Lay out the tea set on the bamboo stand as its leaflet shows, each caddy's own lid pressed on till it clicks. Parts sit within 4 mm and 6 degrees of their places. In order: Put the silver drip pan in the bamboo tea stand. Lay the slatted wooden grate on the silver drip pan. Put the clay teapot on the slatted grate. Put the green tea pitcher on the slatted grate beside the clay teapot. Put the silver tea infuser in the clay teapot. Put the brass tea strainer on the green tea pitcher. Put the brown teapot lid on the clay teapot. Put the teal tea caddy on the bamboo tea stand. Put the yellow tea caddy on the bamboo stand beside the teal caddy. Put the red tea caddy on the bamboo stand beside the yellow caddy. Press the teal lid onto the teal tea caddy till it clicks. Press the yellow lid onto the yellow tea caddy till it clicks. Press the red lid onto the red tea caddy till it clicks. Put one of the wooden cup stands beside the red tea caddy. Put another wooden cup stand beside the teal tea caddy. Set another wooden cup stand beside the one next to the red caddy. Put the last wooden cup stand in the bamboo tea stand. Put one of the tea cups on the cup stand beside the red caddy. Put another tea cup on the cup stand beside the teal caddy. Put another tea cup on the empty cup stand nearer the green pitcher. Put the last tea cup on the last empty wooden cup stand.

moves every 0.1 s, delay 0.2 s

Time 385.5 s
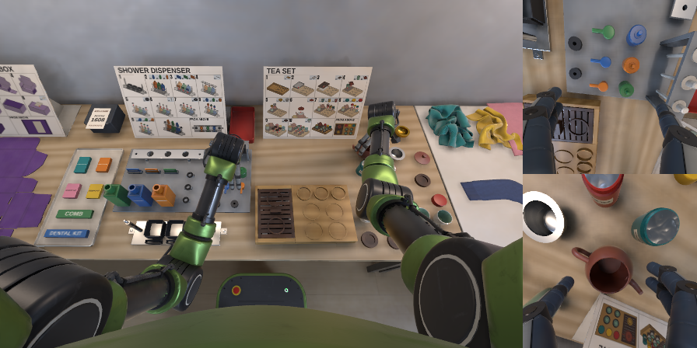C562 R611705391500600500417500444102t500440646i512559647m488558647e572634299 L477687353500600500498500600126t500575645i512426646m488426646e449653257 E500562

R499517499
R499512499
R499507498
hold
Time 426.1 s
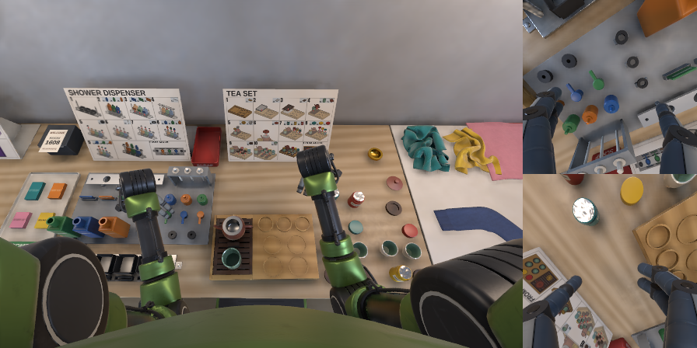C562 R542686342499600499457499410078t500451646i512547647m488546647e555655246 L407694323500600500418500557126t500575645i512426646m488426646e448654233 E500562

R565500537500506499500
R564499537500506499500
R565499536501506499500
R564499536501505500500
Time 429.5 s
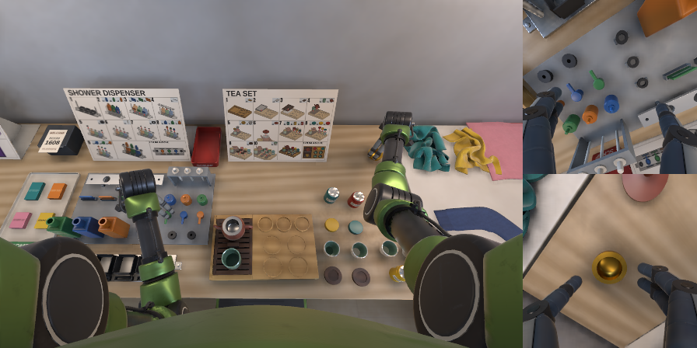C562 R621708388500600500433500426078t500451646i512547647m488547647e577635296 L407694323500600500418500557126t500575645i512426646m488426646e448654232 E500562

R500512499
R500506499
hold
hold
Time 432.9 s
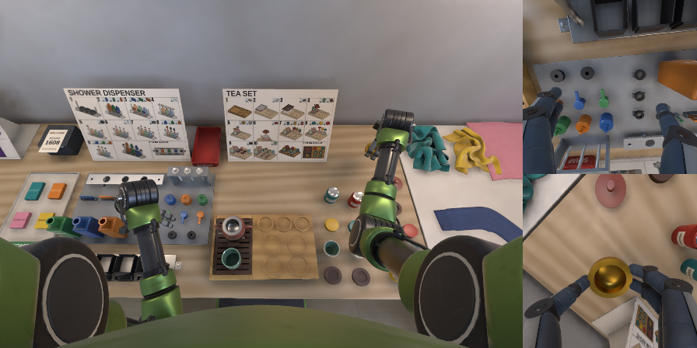C562 R604691375501600501447501415050t500466645i512534647m488532647e568646280 L407694309500600500402500518126t500575645i512426646m488426646e450653225 E500562

R439496453499491500500
R439497453499491501500
R440497453499491501500
R440498454500491501500
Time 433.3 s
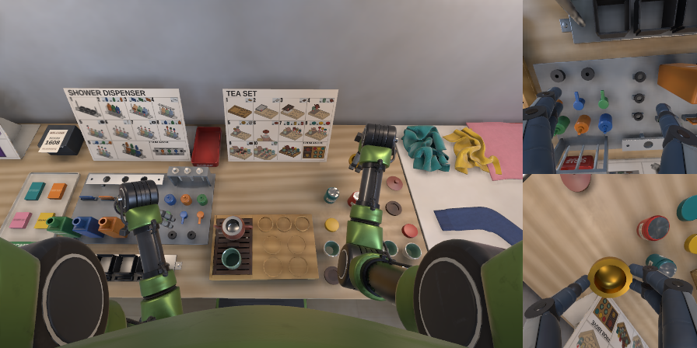C562 R585689361501600500456501410050t500466645i512534647m488532647e560652264 L407694308500600500401500516126t500575645i512426646m488426646e451653224 E500562

R440498454500491501500
R440498454500490501500
R440497453499490501500
R440497453499491500500
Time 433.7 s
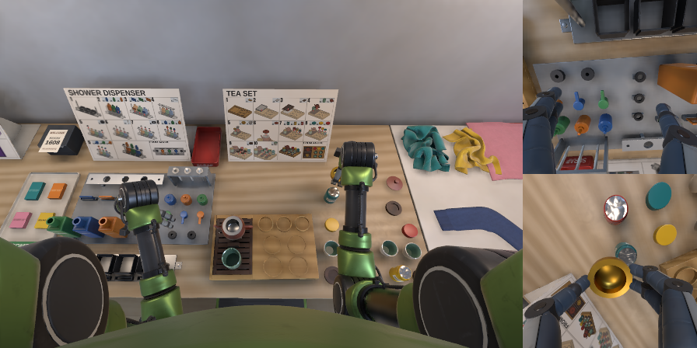C562 R566688346501600501465501406050t500466645i512534647m488532647e555655248 L407694308500600500401500516126t500575645i512426646m488426646e451653225 E500562

R440498454499491500500
R440498454500491501500
R441498454499491501500
R441497454499491501500
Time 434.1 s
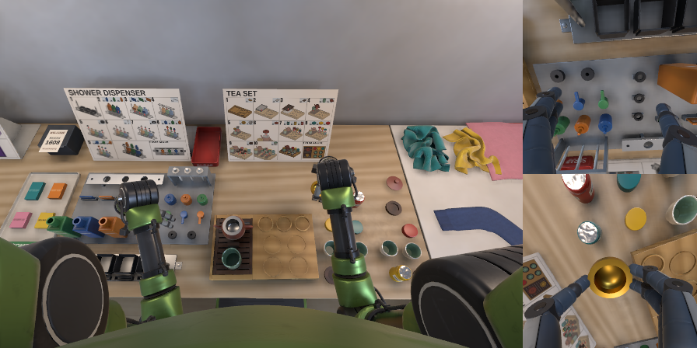C562 R547687332501600500475501403050t500466645i512534647m488532647e557654234 L407694308500600500401500516126t500575645i512426646m488426646e451653225 E500562

R441497454499491501500
R440498454500490501500
R440498454500490501500
R440498454500491501500
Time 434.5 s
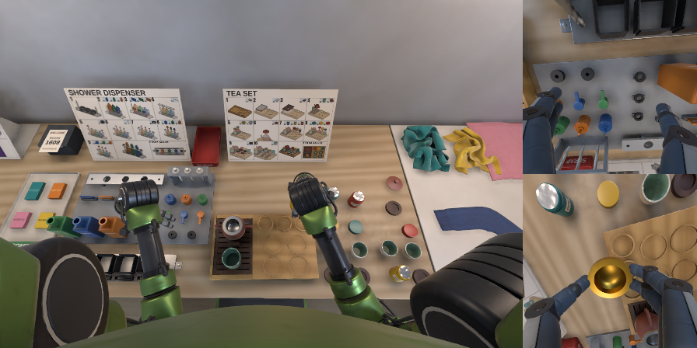C562 R528686318501600500485500401050t500466645i512534647m488532647e563653227 L407694308500600500401500516126t500575645i512426646m488426646e451653225 E500562

R440498454499491501500
R439498454499491500500
R439498454499491500500
R439497454499491500500
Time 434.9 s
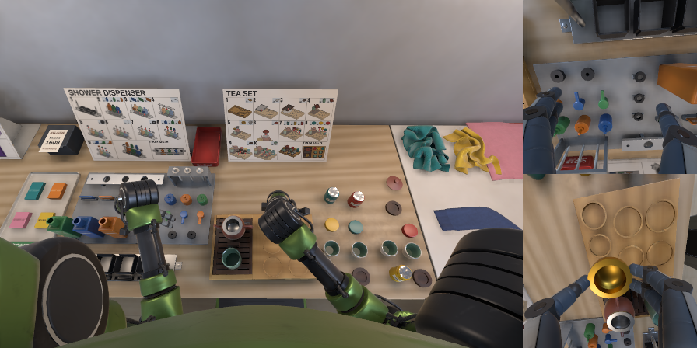C562 R509685303501600501496501400050t500466645i512534647m488532647e570652229 L407694308500600500401500516126t500575645i512426646m488426646e451653225 E500562

R439497454499491501500
R440497454499491501500
R446498459499491501500
R456498466499493501500
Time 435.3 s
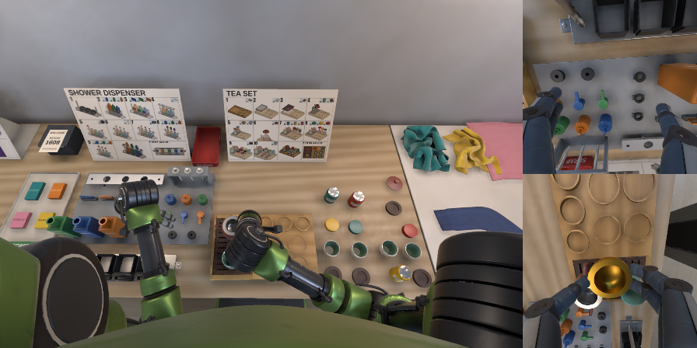C562 R490684289501600501506501400050t500466645i512534647m488532647e568654238 L407694308500600500401500516126t500575645i512426646m488426646e451653225 E500562

R470499477
R483499487
hold
R498500498500499500500
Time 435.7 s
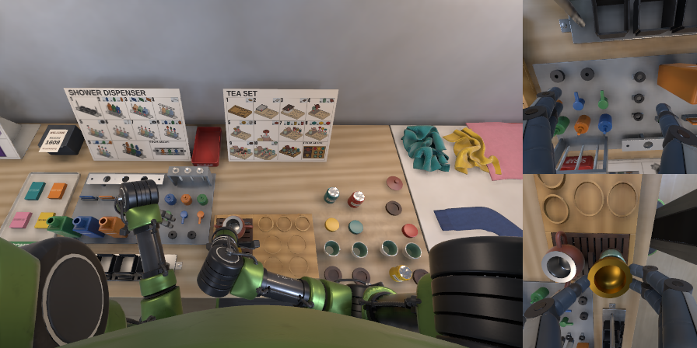C562 R477684278501600500513500401050t500466645i512534647m488532647e559655243 L407694308501600500401501516126t500575645i512426646m488426646e451653225 E500562

hold
hold
hold
hold
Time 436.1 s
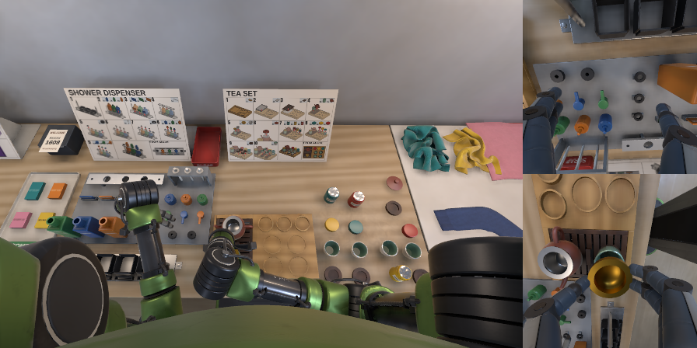C562 R475684278501600500514500401050t500466645i512534647m488532647e558655243 L407694308501600500401501516126t500575645i512426646m488426646e451653225 E500562

hold
R501500499
R502500499
R502501499
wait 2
Rt500523494m500480494
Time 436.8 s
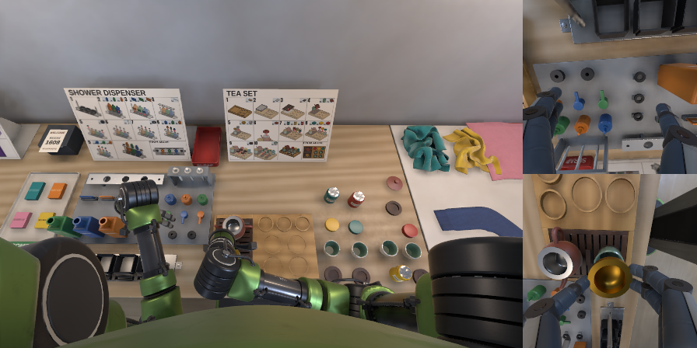C562 R476684278501600500514500401050t500466645i512534647m488532647e558655243 L407694308501600500401501516126t500575645i512426646m488426646e451653225 E500562

hold
hold
R501502500
R501506500
R501512500
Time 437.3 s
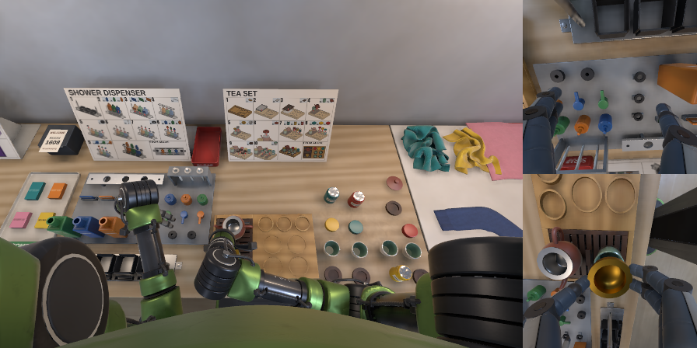C562 R476684278501600500514500401050t500465645i512534647m488532646e558655243 L407694308501600500401501516126t500575645i512426646m488426646e451653225 E500562

R500516500
R500517500
R500515500
R501514499
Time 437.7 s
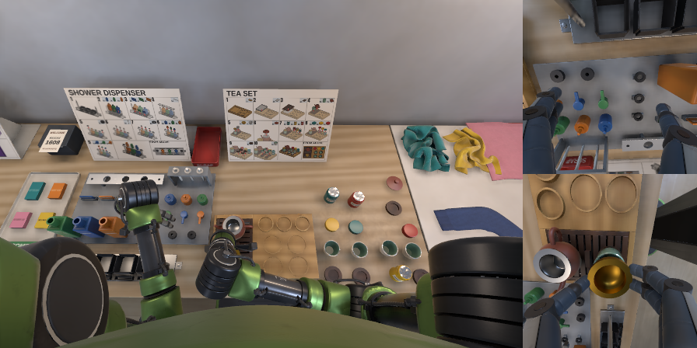C562 R476687278501600500514500401050t500465645i512534647m488532646e559655243 L407694308501600500401501516126t500575645i512426646m488426646e451653225 E500562

R501512499
R501511499
R501507499
R501504499
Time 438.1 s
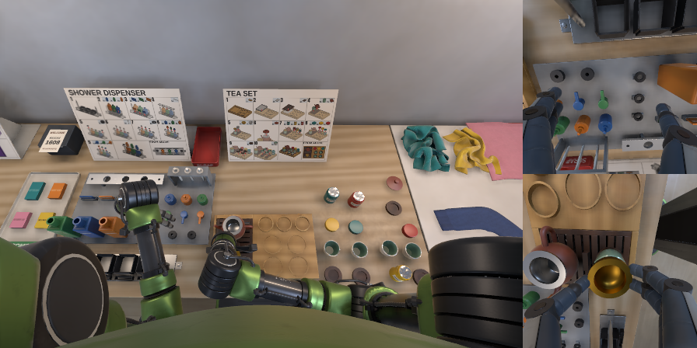C562 R476692278501600500514500401050t500465645i512534647m488532646e560655242 L407694308501600500401501516126t500575645i512426646m488426646e451653225 E500562

hold
hold
hold
R500500500t500518496i500484496m500485496
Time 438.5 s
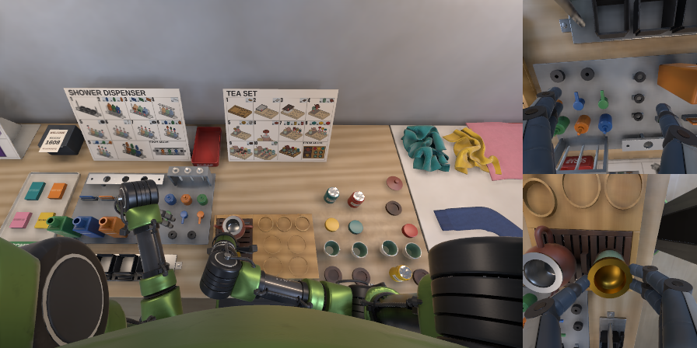C562 R476694278501600500514500401050t500465645i512534647m488532646e561655242 L407694308501600500401501516126t500575645i512426646m488426646e451653225 E500562

Rt500506499i500494499m500495499
Rt500499500i500501500m500501500
Rt500498500i500502500m500502500
Rt500497500i500503500m500503500
Rt500496500i500504500m500504500
Rt500491500i500508500m500510500
Rt500493500m500508500
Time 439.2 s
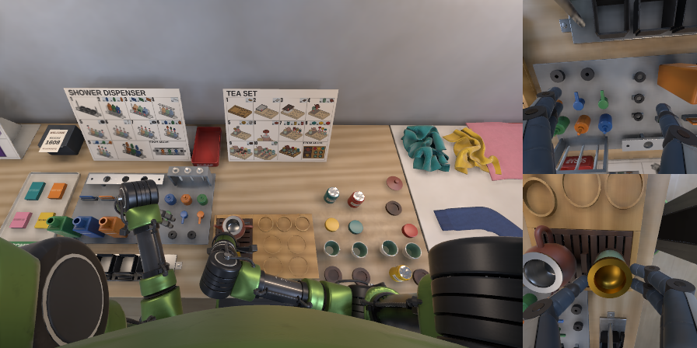C562 R476694278501600500514500401057t500462645i512536647m488535646e561655242 L407694308501600500401501516126t500575645i512426646m488426646e451653225 E500562

hold
hold
R501499499
R501494499
R504488500500501500500
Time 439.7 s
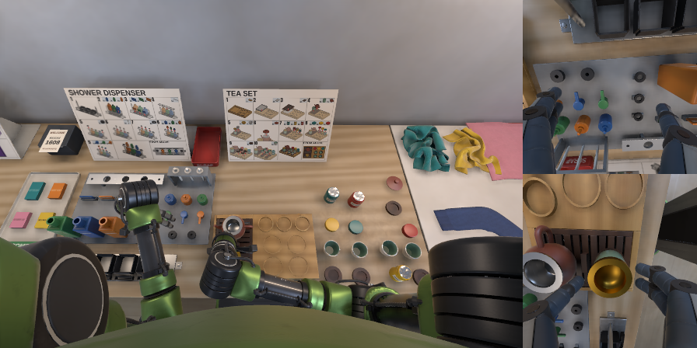C562 R476694278501600500514500401072t500455645i512544647m488543646e561655242 L407694308501600500401501516126t500575645i512426646m488426646e451653225 E500562

R515482506500503500500
R530481513500507500500
R546486521500510500500
R558492526500512500500
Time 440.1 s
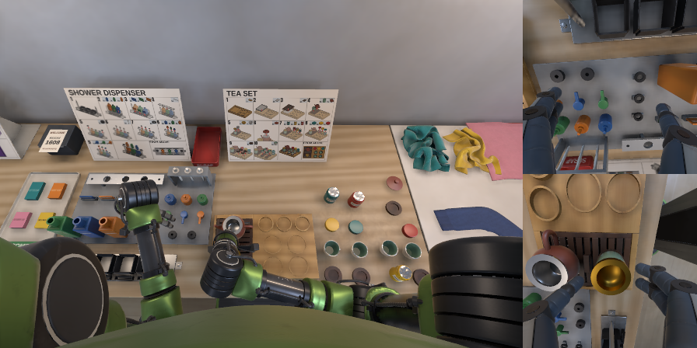C562 R478691279501600500512500401072t500455645i512544647m488543646e561655242 L407694308501600500401501516126t500575645i512426646m488426646e451653225 E500562

R564498529500512500500
R567501530500512500500
R567503530501512500500
R568504530501512500500
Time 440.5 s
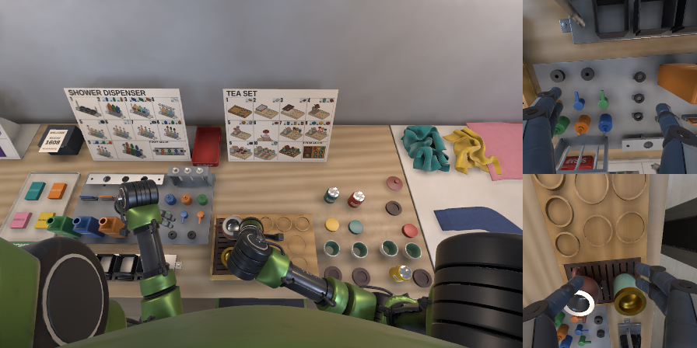C562 R495688288500600499500499400072t500455645i512544647m488543646e570653237 L407694308501600500401501516126t500575645i512426646m488426646e451653225 E500562

R567504531501512499500
R567504531501512499500
R567504531501512499500
R568505531501512499500
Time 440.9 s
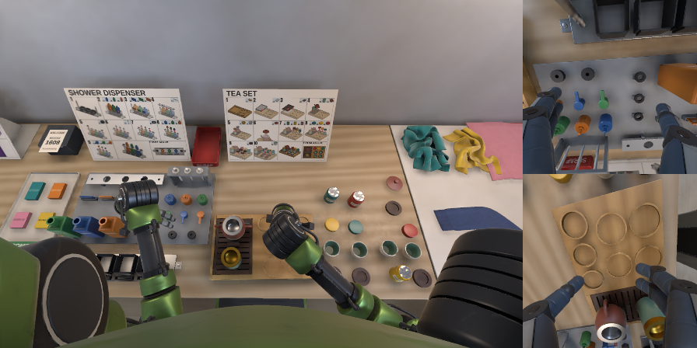C562 R517689298500600499486499401072t500455645i512544647m488543646e577650225 L407694308501600500401501516126t500575645i512426646m488426646e451653225 E500562

R568505531501512499500
R568505531501512499500
R567504532501512499500
R568504532501512499500
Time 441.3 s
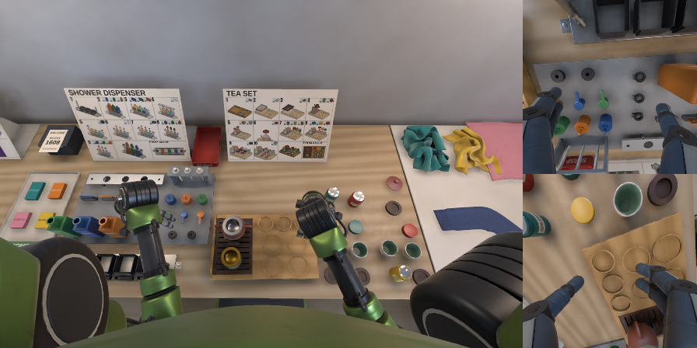C562 R538691308500600499473499404072t500455645i512544647m488543646e570649214 L407694308501600500401500516126t500575645i512426646m488426646e451653225 E500562

R568504532501512499500
R568504532501512499500
R568505532501512499500
R568505532500513499500
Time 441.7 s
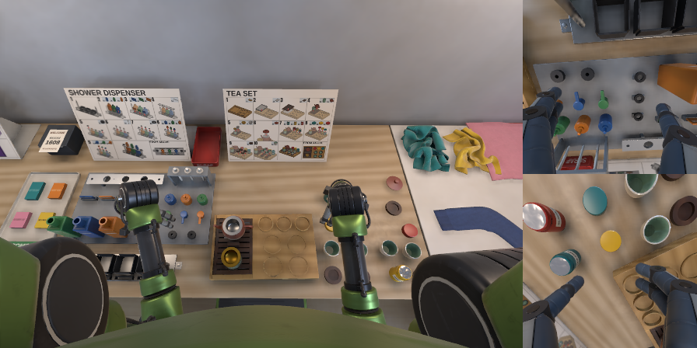C562 R557692317499600499462499407072t500455645i512544647m488543646e557651216 L407694308501600500401500516126t500575645i512426646m488426646e451653225 E500562

R568504532500513499500
R569504533500512499500
R569504533501512499500
R568504532501512499500
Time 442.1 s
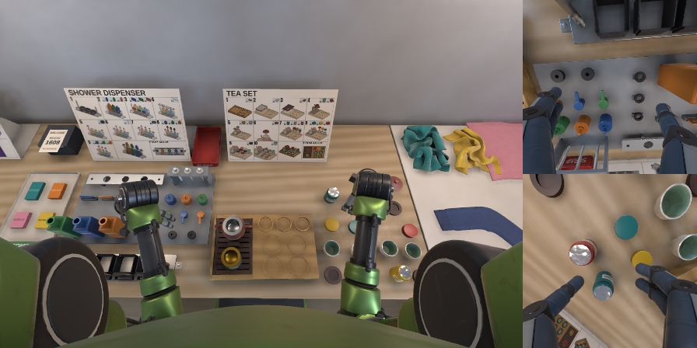C562 R581694328499600499448499414072t500455645i512544647m488543646e552654229 L407694308501600500401501516126t500575645i512426646m488426646e451653225 E500562

R568504532501512499500
R568504532500512499500
R568504532500512499500
R567506532500513499500
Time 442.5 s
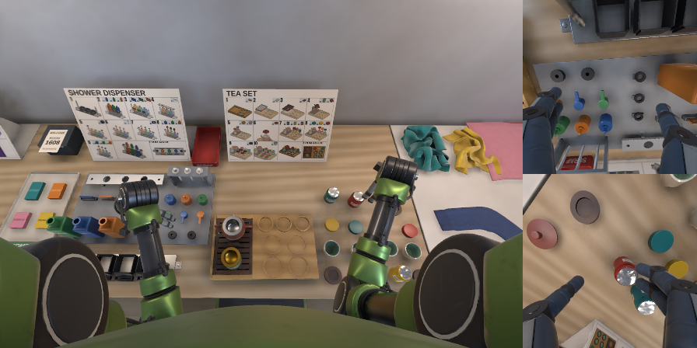C562 R602696339499600500438499422072t500455645i512544647m488543646e556655245 L407694308501600500401501516126t500575645i512426646m488426646e451653225 E500562

R566509531500513499500
R563513530501513499500
R550516523501511499500
R534518516501509499500
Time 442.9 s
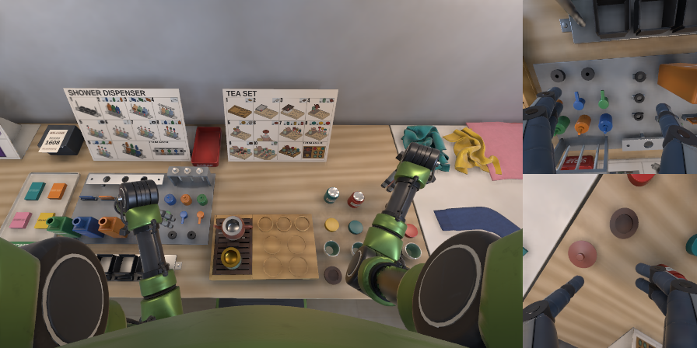C562 R624698349499600499427499432072t500455645i512544647m488543646e566652261 L407694308500600500401500516126t500575645i512426646m488426646e451653225 E500562

R518513508
hold
hold
R500500500
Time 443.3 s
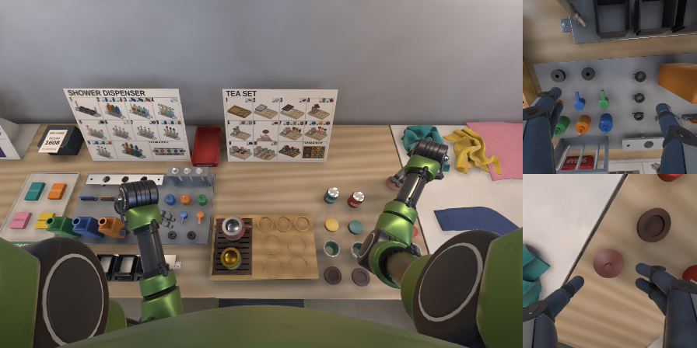C562 R635704354499600500421499439072t500455645i512544646m488543646e573649271 L407694308500600500401500516126t500575645i512426646m488426646e450653224 E500562

hold
hold
hold
hold
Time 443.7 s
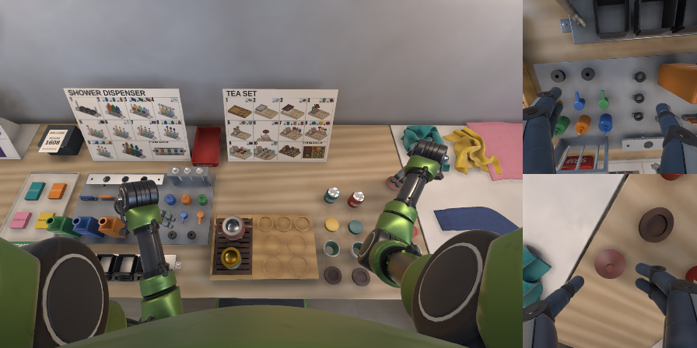C562 R635704354500600500421500439072t500455645i512544647m488543646e573649271 L407694308500600500401500516126t500575645i512426646m488426646e451653224 E500562

hold
R499498499
R498498499
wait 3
Rt500505500i500496500m500496500
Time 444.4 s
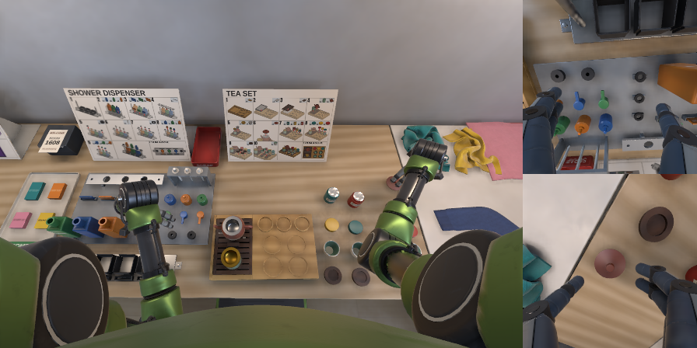C562 R635704354500600500421500439072t500455645i512544647m488543646e573649271 L407694308500600500401500516126t500575645i512426646m488426646e451653224 E500562

Rt500513500i500488500m500488500
Ri500488500m500488500
Rt500512500i500488500m500488500
hold
Rt500506499i500495499
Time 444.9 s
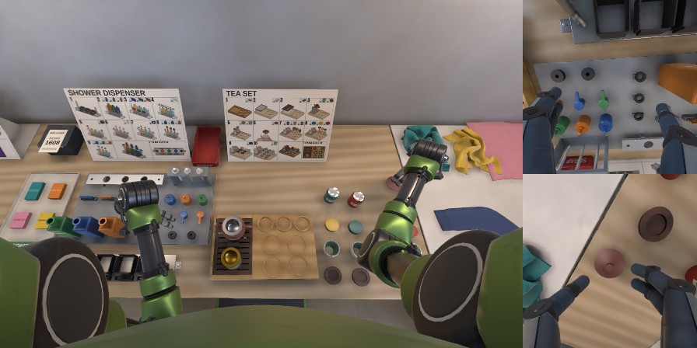C562 R635704354500600500421500439058t500462645i512537647m488537646e573649271 L407694308500600500401500516126t500575645i512426646m488426646e451653224 E500562

Rt500502500i500497500
Rt500501500
Rt500508499i500493499m500493499
Rt500502501i500497500m500497500
Rt500505499i500496499m500496499
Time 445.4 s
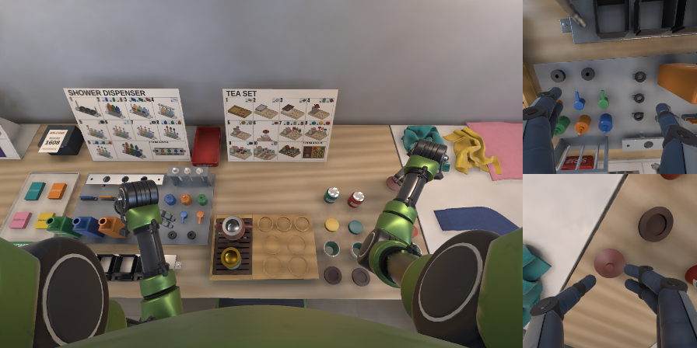C562 R635704354500600500421500439039t500472645i512527646m488528646e573649271 L407694308500600500401500516126t500575645i512426646m488426646e451653224 E500562

Rt500512497i500490498m500490498
Rt500499501i500500501m500500501
R499502499
R499507499
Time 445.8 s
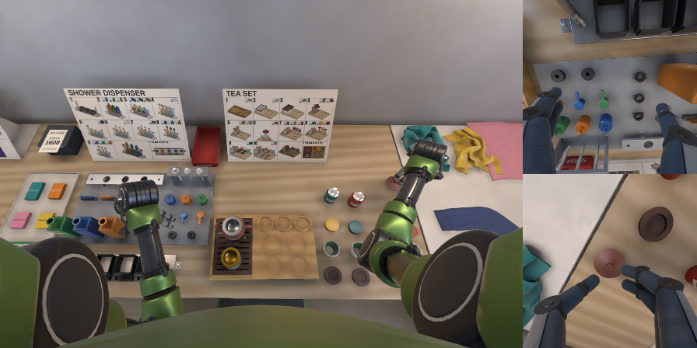C562 R635704354500600500421500439025t500479644i512521645m488522645e573649271 L407694308500600500401500516126t500575645i512426646m488426646e451653224 E500562

R499514499
R498520500t500499500
R499523500
R499522500
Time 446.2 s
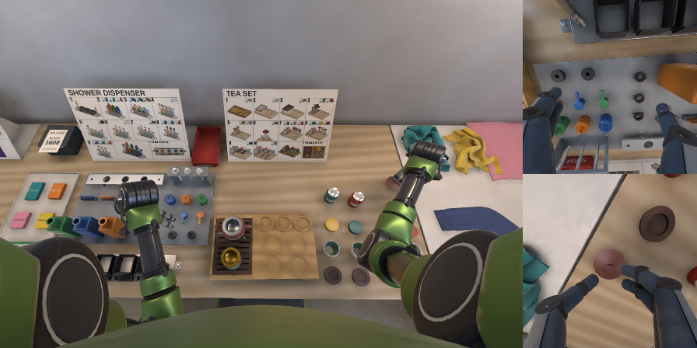C562 R635706354500600500421500439031t500475646i512523647m488524647e573649271 L407694308500600500401500516126t500575645i512426646m488426646e451653224 E500562

R499517499
R499511499
R499506499
hold
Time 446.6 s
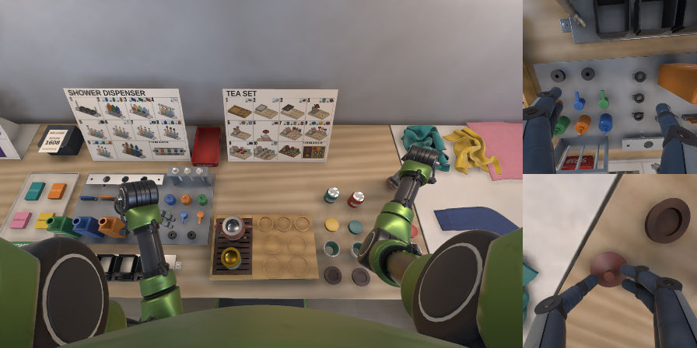C562 R635713354500600500421500439032t500475646i512523647m488524647e573648271 L407694308500600500401500516126t500575645i512426646m488426646e450653224 E500562

hold
hold
hold
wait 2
Rt500505500i500494500m500494500
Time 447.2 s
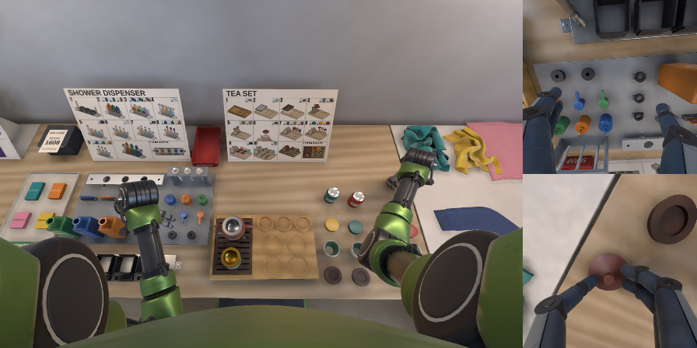C562 R634715354500600500421500439032t500475646i512523647m488524647e573648272 L407694308500600500401500516126t500575645i512426646m488426646e450653224 E500562

hold
Rt500505500i500494500m500494500
Rt500505500i500494500m500494500
Rt500505500i500494500m500494500
Rt500505500i500494500m500494500
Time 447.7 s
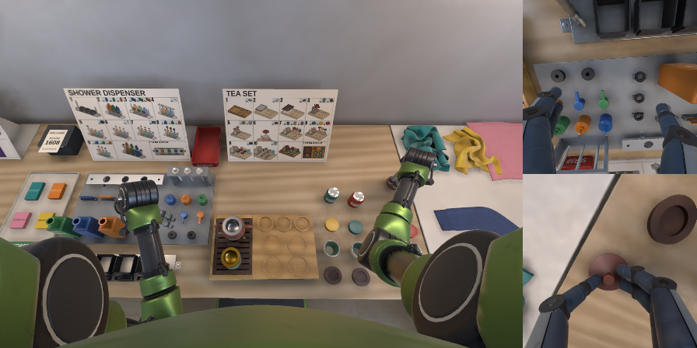C562 R634715354500600500421500439021t500480646i512517647m488518647e573648272 L407694308500600500401500516126t500575645i512426646m488426646e451653224 E500562

Rt500501500i500497500m500497500
Rt500509496i500493497m500494497
Rt500517492i500487494m500489494
Rt500520490i500485493m500486493
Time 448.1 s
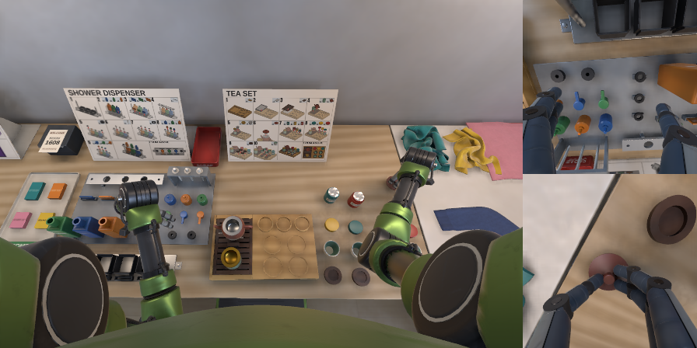C562 R634714355500600500421500439013t500483646i512514647m488512647e574648272 L407694308500600500401500516126t500575645i512426646m488426646e451653225 E500562

R500497499i500486493m500489495
R500492499t500517491i500485493
R498478498500499500500t500518491i500484493m500489495
R494460498500497500500
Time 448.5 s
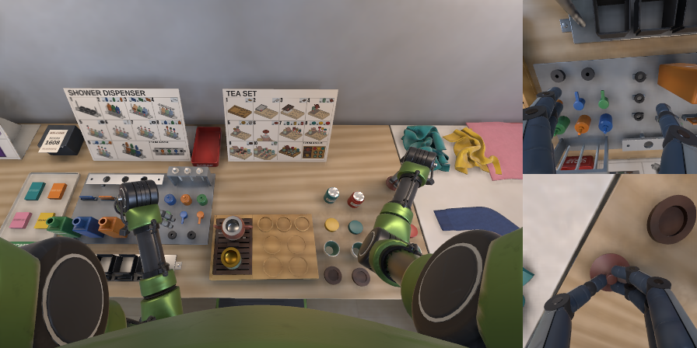C562 R634714354500600500421500439004t500488643i512511645m488507644e573648272 L407694308500600500401500516126t500575645i512426646m488426646e451653224 E500562

R485448494500494500500
R472443491500492500500
R457449486500490500500
R445459483500490501500
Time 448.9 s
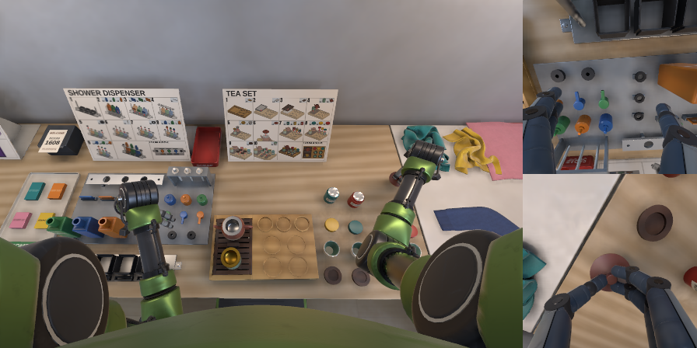C562 R632703354500600500423500436003t500489643i512511645m488507644e572649270 L407694308500600500401500516126t500575645i512426646m488426646e450653224 E500562

R437471479499490501500
R432481478499491501500
R430489477499491500500
R429493477500492500500
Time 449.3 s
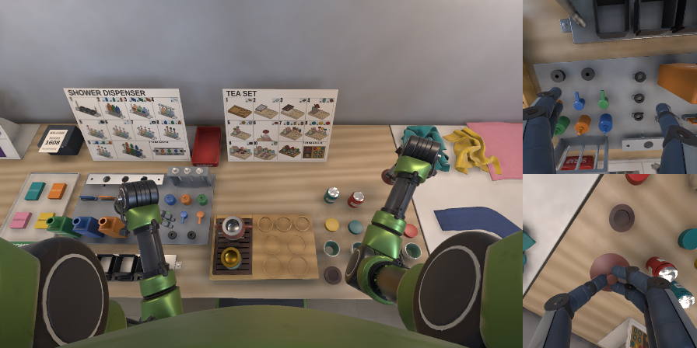C562 R615690349500600500431500428003t500489643i512511645m488507644e565652262 L407694308500600500401500516126t500575645i512426646m488426646e451653224 E500562

R429496477500492501500
R429496477500492501500
R429497477500492501500
R429497477500492501500
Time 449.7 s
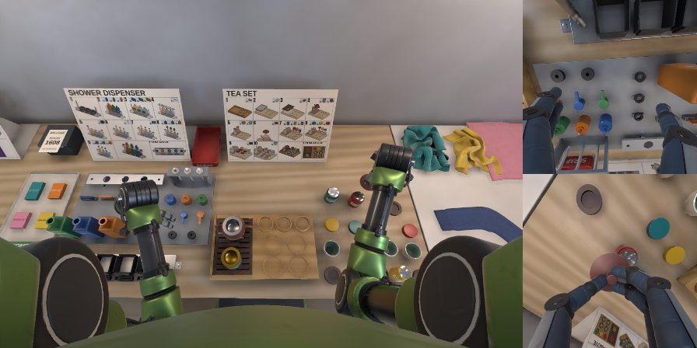C562 R593687342501600500437501422003t500489643i512511645m488507644e557654250 L407694308500600500401500516126t500575645i512426646m488426646e451653225 E500562

R430497476500492501500
R430496477500492501500
R430496477500492501500
R429496477500492501500
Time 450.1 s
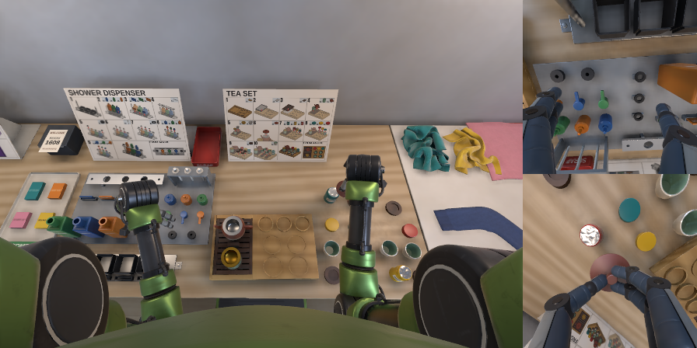C562 R571686335500600500445501417003t500489643i512511645m488507644e555655238 L407694308500600500401500516126t500575645i512426646m488426646e451653225 E500562

R429497477499492501500
R429497477499493501500
R430497477499493501500t500517492i500483492m500490496
R430497477500492501500
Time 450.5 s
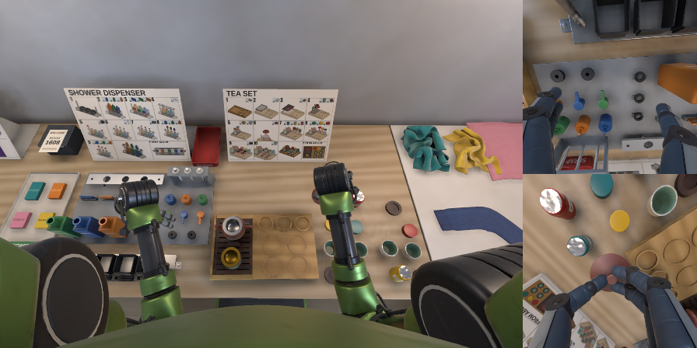C562 R548685327501600500452500412003t500489643i512511645m488507644e557654231 L407694308500600500401500516126t500575645i512426646m488426646e451653225 E500562

R429497477500492501500
R429497477500492501500
R429496478500492501500
R429496478500492501500
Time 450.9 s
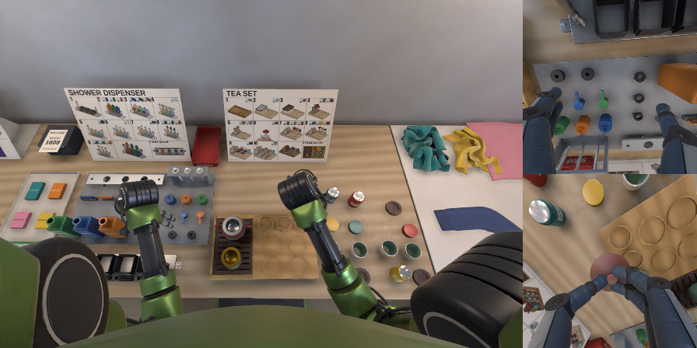C562 R526684320500600500460500408003t500489643i512511645m488508644e561654233 L407694308500600500401500516126t500575645i512426646m488426646e451653225 E500562

R428496478499492501500
R428497477499492501500
R428497477499492501500
R429497477500492501500
